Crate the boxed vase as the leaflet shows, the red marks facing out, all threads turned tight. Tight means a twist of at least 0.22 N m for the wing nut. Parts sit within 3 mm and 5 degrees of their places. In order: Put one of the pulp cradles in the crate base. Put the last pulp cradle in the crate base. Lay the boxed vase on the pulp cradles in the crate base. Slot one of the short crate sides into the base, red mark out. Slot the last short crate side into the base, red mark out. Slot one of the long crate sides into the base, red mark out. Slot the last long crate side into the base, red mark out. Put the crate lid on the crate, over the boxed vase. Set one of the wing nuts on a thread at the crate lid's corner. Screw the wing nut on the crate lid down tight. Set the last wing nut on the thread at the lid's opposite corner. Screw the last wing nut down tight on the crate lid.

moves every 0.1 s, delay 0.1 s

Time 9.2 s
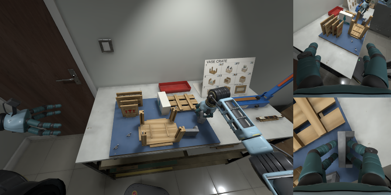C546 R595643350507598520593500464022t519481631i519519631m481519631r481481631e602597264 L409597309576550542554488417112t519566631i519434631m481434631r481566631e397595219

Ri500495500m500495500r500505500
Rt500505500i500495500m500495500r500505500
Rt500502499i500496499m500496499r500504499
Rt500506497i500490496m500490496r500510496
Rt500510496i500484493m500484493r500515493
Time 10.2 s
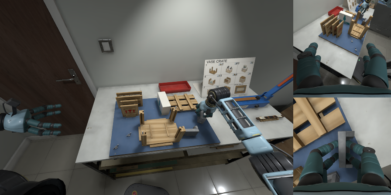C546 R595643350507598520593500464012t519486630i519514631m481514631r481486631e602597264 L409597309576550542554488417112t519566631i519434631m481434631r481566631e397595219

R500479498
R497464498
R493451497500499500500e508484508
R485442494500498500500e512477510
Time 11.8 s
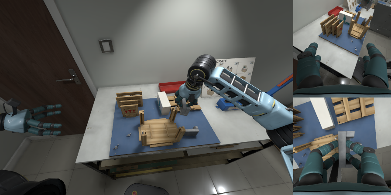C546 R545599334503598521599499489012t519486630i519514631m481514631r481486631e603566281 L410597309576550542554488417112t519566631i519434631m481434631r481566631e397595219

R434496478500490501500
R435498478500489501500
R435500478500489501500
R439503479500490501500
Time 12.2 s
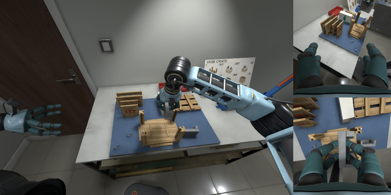C546 R526598328501598521600499500012t519486630i519514631m481514631r481486631e593563287 L410597309576550542554488417112t519566631i519434631m481434631r481566631e397595219

R445508481500492501500
R458514485500494501500
R473518490500496501500
R487517494
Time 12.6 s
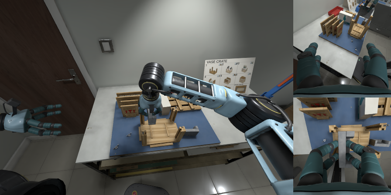C546 R506601322499598521600499510012t519486630i519514631m481514631r481486631e580563292 L410597309576550542554488417112t519566631i519434631m481434631r481566631e397595219

R496511497
hold
R501502498
hold
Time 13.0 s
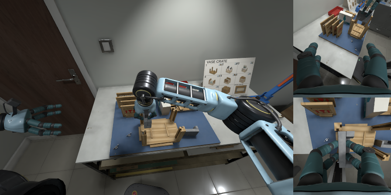C546 R503605321498598521599500512012t519486630i519514631m481514631r481486631e577565292 L410597309576550542554488417112t519566631i519434631m481434631r481566631e397595219

hold
hold
hold
R502509499500499500500
R502521499
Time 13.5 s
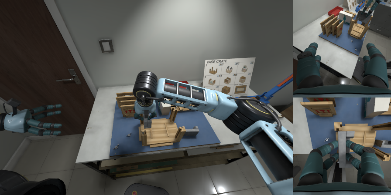C546 R503606320498598521599500512012t519486630i519514631m481514631r481486631e577565292 L410597309576550542554487417112t519566631i519434631m481434631r481566631e397595219

R502535499
R502543499
R501548499
R501549499
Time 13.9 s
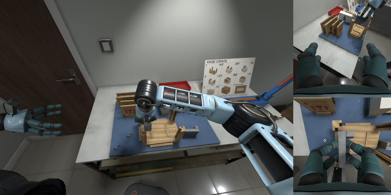C546 R503618321498598521599500512012t519486630i519514631m481514631r481486631e578571290 L410597309576550542554488417112t519566631i519434631m481434631r481566631e397595219

R501547498
R501542498
R501533498
R501524499
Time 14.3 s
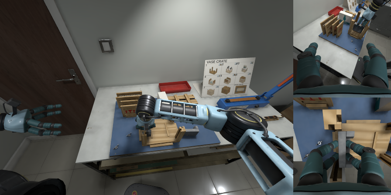C546 R503632321498598520599500512012t519486630i519514631m481514631r481486631e578576289 L410597309576550542554488417112t519566631i519434631m481434631r481566631e397595219

R501513499
hold
hold
hold
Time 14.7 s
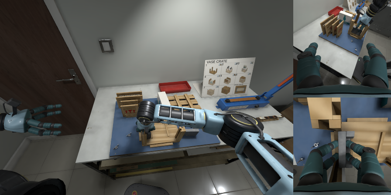C546 R503638321498598521599500512012t519486630i519514631m481514631r481486631e578579288 L410597309576550542554488417112t519566631i519434631m481434631r481566631e397595219

Rt500504499i500492497m500492497r500508497
Rt500501500i500501500m500501500r500501500
Rt500498500i500502500m500502500r500498500
Rt500496500i500504500m500504500r500496500
Rt500492500i500507500m500507500r500492500
Rt500492500i500508500m500508500r500492500
Rt500495500i500505500m500505500r500494500
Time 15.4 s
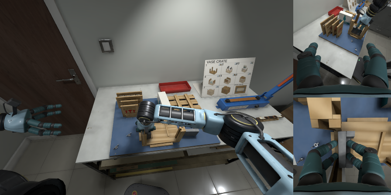C546 R503638321498598521599500512024t519480631i519520631m481520631r481480631e578579288 L410597309576550542554487417112t519566631i519434631m481434631r481566631e397595219

hold
R501495498r500499500
R501487498
R502474499500501500500
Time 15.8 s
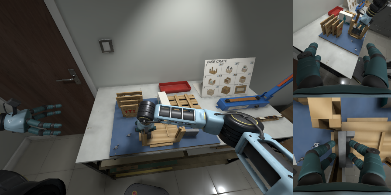C546 R503638320498598521599500512030t519477631i519523631m481523631r481476631e578579288 L410597309576550542554488417112t519566631i519434631m481434631r481566631e397595219

R505460499500504500500
R515454499500511500500
R530456498500521500500e518488499
R542465498500530500500
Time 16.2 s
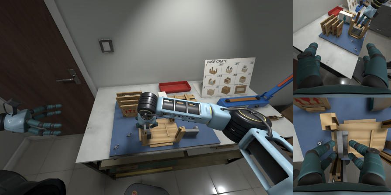C546 R506625320499598521600500505030t519477631i519523631m481523631r481476631e580574289 L410597309576550542554487417112t519566631i519434631m481434631r481566631e397595219

R550474498500536500500
R553481498500538500500
R553486498500539499500e532488490
R553489498500539499500e532484489
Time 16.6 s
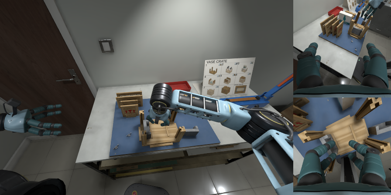C546 R522616320506598520594501465030t519477631i519523631m481523631r481476631e589572287 L410597309576550542554487417112t519566631i519434631m481434631r481566631e397595219

R553491497499539499500e530479489
R554493497499539499500e530483486
R554497498499540500500e528488484
R554502498500540500500e528487482
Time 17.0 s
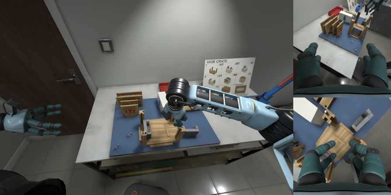C546 R542613320516598513564500423030t519477631i519523631m481523631r481476631e603565281 L410597309576550542554487417112t519566631i519434631m481434631r481566631e397595219

R554506498500539500500e527491480
R552515498500538499500
R550526498499536499500
R542537498500530499500
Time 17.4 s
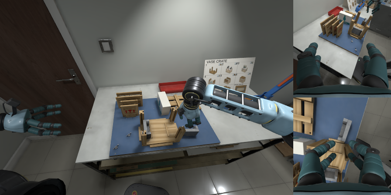C546 R558616320520598506529500404030t519477631i519523631m481523631r481476631e610563276 L410597309576550542554488417112t519566631i519434631m481434631r481566631e397595219

R531543498500522500500
R519542498500513500500
R510536498500507500500
R504525499
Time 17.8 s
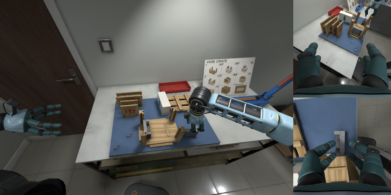C546 R568631319521598500503499400030t519477631i519523631m481523631r481476631e614569270 L409597309576550542554488417112t519566631i519434631m481434631r481566631e396595219

R501514499
R500506499
hold
hold
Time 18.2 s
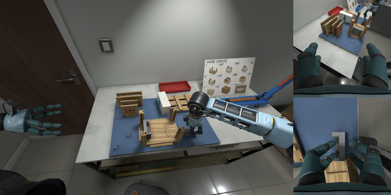C546 R568635319521598500502499400030t519477631i519523631m481523631r481476631e614571270 L410597309576550542554488417112t519566631i519434631m481434631r481566631e397595219

hold
hold
R501500499
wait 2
R500509499
R499517499
R499522498
R500521498
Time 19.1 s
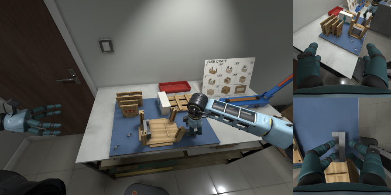C546 R568639320521598500502500400030t519477631i519523631m481523631r481476631e613573270 L410597309576550542554488417112t519566631i519434631m481434631r481566631e397595219

R501514498
R501507499
hold
hold
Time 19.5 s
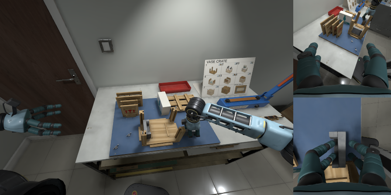C546 R568643319521598500502500400030t519477631i519523631m481523631r481476631e613574270 L410597309576550542554488417112t519566631i519434631m481434631r481566631e397595219

hold
Rt500504500i500495500m500495500r500505500
hold
Rt500504500i500495500m500495500r500505500
Rt500504500i500495500m500495500r500505500
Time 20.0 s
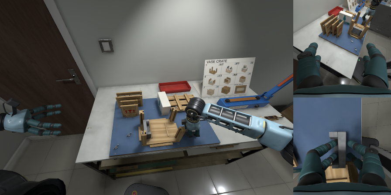C546 R568644319521598500502500400024t519480631i519520631m481520631r481480631e613574270 L410597309576550542554488417112t519566631i519434631m481434631r481566631e397595219

Rt500504500i500495500m500495500r500505500
Rt500504500i500495500m500495500r500505500
Rt500504500i500495500m500495500r500505500
Rt500501500i500498499m500498499r500502499
Rt500504498i500492497m500492497r500508497
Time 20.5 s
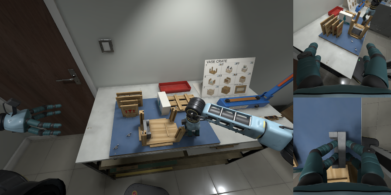C546 R568644319521598500502500400015t519484631i519515631m481515631r481484631e613574270 L410597309576550542554488417112t519566631i519434631m481434631r481566631e397595219

Rt500508497i500486494m500486494r500514494
Rt500510496i500484493m500483493r500517493
Rm500484493
R500499499
R500498499
R501495499
R501485499
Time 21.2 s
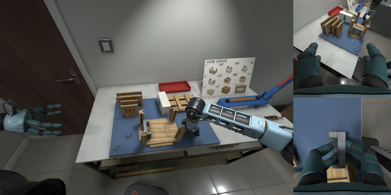C546 R568643319521598500502500400012t519485630i519514631m481514631r481485631e613574270 L410597309576550542554488417112t519566631i519434631m481434631r481566631e397595219

R501473499500499500500
R499457499500498500500
R499446499500497500500
R497438499500494500500
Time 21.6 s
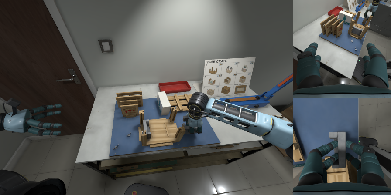C546 R568633319521598501504500400012t519485630i519514631m481514631r481485631e614571270 L409597309576550542554488417112t519566631i519434631m481434631r481566631e397595219

R496434500500490500500
R493433501500484500500e499471507
R489435502500478500500e499466507
R485444502500470500500e496464509
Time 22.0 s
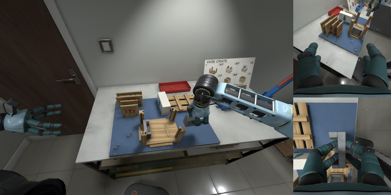C546 R565608320520598505521501402012t519485630i519514631m481514631r481485631e615560271 L409597309576550542554488417112t519566631i519434631m481434631r481566631e397595219

R483455502499465499500
R482470503499462499500
R481483504500461500500
R481494504500460501500
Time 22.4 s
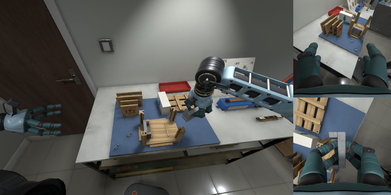C546 R560597321518598511555500416012t519485630i519514631m481514631r481485631e614553273 L410597309576550542554488417112t519566631i519434631m481434631r481566631e397595219

R481501504500460501500
R482505504500460500500
R482507504500460500500
R482509504500461500500
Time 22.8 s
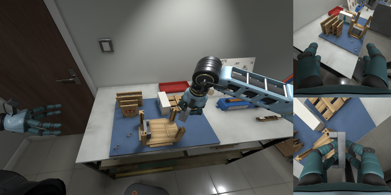C546 R552597324510598518590500456012t519485630i519514631m481514631r481485631e612553275 L410597309576550542554488417112t519566631i519434631m481434631r481566631e397595219

R482510504500461501500
R483511504501464501500
R485511503501468501500
R490514502501477500500
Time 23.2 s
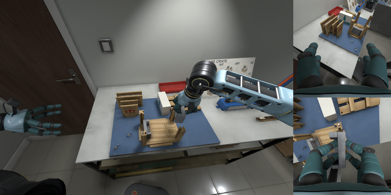C546 R546600325501598520600500494012t519485630i519514631m481514631r481485631e611555276 L410597309576550542554488417112t519566631i519434631m481434631r481566631e397595219

R494515500500485500500
R497512499500492500500
R499507499
hold
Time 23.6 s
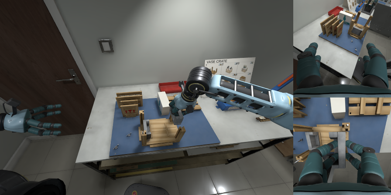C546 R544605326498598520599500512012t519485630i519514631m481514631r481485631e611557276 L410597309576550542554488417112t519566631i519434631m481434631r481566631e397595219

R501501499
hold
hold
hold
R502510499
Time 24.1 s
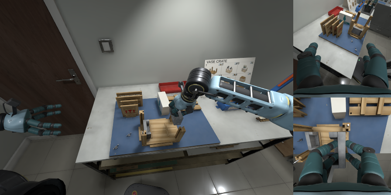C546 R543606326498598521599500512012t519485630i519514631m481514631r481485631e611558276 L410597309576550542554487417112t519566631i519434631m481434631r481566631e397595219

R503521499
R503535499
R502543498
R501548498
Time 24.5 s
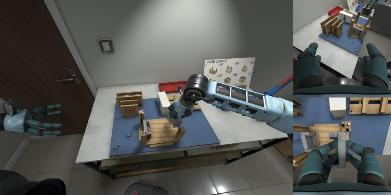C546 R544616326498598520599500512012t519485630i519514631m481514631r481485631e611562275 L410597309576550542554488417112t519566631i519434631m481434631r481566631e397595219

R501549498
R501547499e497516499
R501542498
R501533498
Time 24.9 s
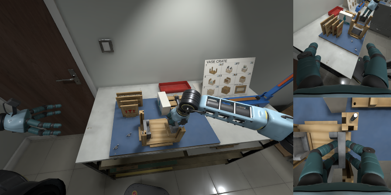C546 R544630326498598520599500512012t519485630i519514631m481514631r481485631e610567275 L410597309576550542554488417112t519566631i519434631m481434631r481566631e397595219

R500524498
R500514499
hold
hold
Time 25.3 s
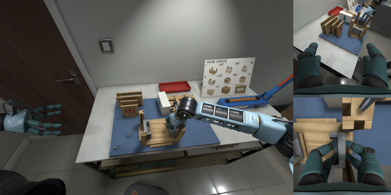C546 R544638326498598521599500512012t519485630i519514631m481514631r481485631e609570275 L410597309576550542554488417112t519566631i519434631m481434631r481566631e397595219

hold
Rt500504498i500493497m500492497r500508497
Rt499500500i500499500m500501500r500501500
Rt500498500i500502500m500502500r500498500
Rt500496500i500504500m500504500r500496500
Rt500489500i500512500m500511500r500488500
Rt500476500i500525499m500524499r500476499
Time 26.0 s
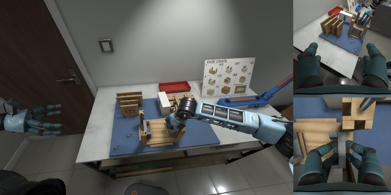C546 R544639326498598521599500512018t518482630i519517631m481517631r481483631e609571275 L410597309576550542554488417112t519566631i519434631m481434631r481566631e397595219

Rt500477501i500525500m500525500r500475500
Rr500482500
Ri500509500m500509500
hold
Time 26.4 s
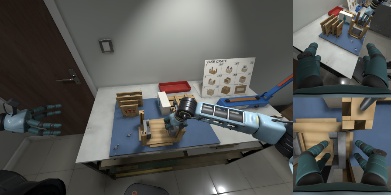C546 R544639326498598521599500512066t518458631i519541631m481541631r481459631e609571275 L410597309576550542554488417112t519566631i519434631m481434631r481566631e397595219

hold
Rm500501500
R501494499
R501485499
R501471499
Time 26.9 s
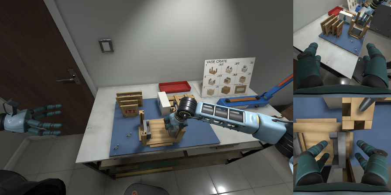C546 R544638326498598521599500512069t518458631i519543631m481543631r481457631e609570275 L410597309576550542554487417112t519566631i519434631m481434631r481566631e397595219

R501456500
R500445504
R498439511501500500500
R495445524503499501500
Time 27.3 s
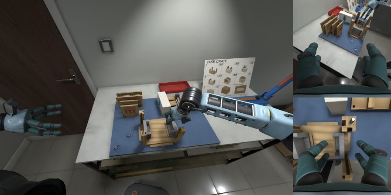C546 R544623327498598521599500512069t518457631i519543631m481543631r481457631e610565275 L410597309576550542554488417112t519566631i519434631m481434631r481566631e397595219

R492459540505499501500
R490479553506498501500
R488499559507498501500
R488514561507498501500
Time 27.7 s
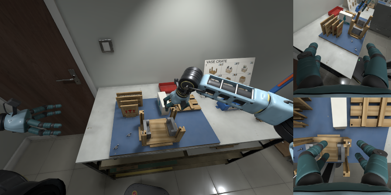C546 R540610344496596526599500514069t518457631i519543631m481543631r481457631e603560282 L410597309575550542555488417112t519566631i519434631m481434631r481566631e397595219

R489523560508498501500
R490527557508498501500
R491528551507498501500
R493527541506499500500 L501499498
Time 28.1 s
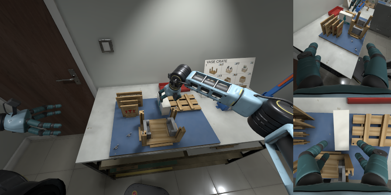C546 R536617362494595532599501516069t518457631i519543631m481543631r481457631e593563287 L410597309575550542555488417112t519566631i519434631m481434631r481566631e397595219

R496526529505499500500
R498521517
R500514507
R501507501502500500500
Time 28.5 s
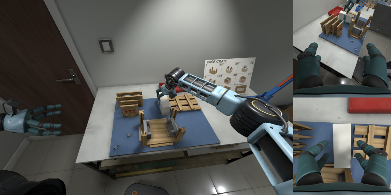C546 R534625372494593536599500517069t518457631i519543631m481543631r481457631e583566290 L410597308575550542554488417112t519566631i519434631m481434631r481566631e397595219

hold
hold
R501500499
hold
hold
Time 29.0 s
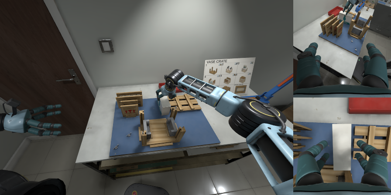C546 R534627372494593537599500517069t518457631i519543631m481543631r481457631e583567290 L410597308576550542554487417112t519566631i519434631m481434631r481566631e397595219

R501512499
R501523499
R501530499
R500528498
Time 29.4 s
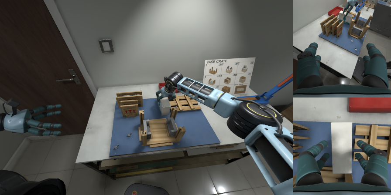C546 R534631372494593537599500517069t518457631i519543631m481543631r481457631e582569290 L410597309576550542554488417112t519566631i519434631m481434631r481566631e397595219

R500519498
hold
hold
hold
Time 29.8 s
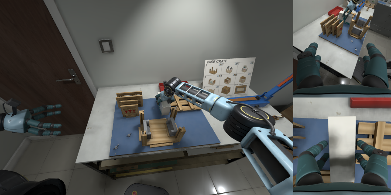C546 R534638372494593537599500517069t518457631i519543631m481543631r481457631e580572289 L410597308576550542554488417112t519566631i519434631m481434631r481566631e397595219

hold
Rt500504500i500495500m500495500r500505500
hold
Rt500504500i500495500m500495500
Rt500505500i500495500m500495500r500505500
Rt500505500i500495500m500495500r500505500
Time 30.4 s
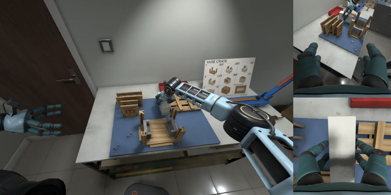C546 R534638372494593537599500517061t518461631i519539631m481539631r481461631e580572289 L410597308576550542554487417112t519566631i519434631m481434631r481566631e397595219

Rt500505500i500495500m500495500r500505500
Rt500505500i500495500m500495500r500505500
Rt500500499i500499500m500499500r500505500
Rt500504499i500494499m500494499r500506499
Rt500508499i500487498m500488498r500512498
Rt500512498i500482496m500482496r500517496
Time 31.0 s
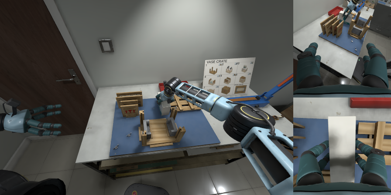C546 R534638372494593537599500517052t518466631i519534631m481534631r481466631e580572289 L410597308576550542554487417112t519566631i519434631m481434631r481566631e397595219

hold
Ri500483497m500483497
R501498499r500516497
hold
R501496499
R501489498
R501478498
R501463497500499500500
